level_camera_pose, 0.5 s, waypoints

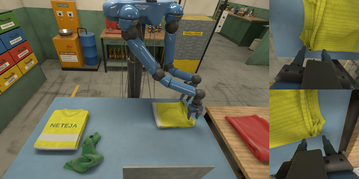R 499 797 621, 8 99 -14, 100 -7 5, 55. L 493 798 822, -16 99 -4, -99 -16 -3, 55. Base. Camera 1690, 3 65 76, 100 -5 0
R625699405508599486600493505055 L623699455484599496401484497055 B500500500

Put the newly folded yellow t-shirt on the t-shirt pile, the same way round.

R578694402508599491600493505055 L576694452507599492400507496055
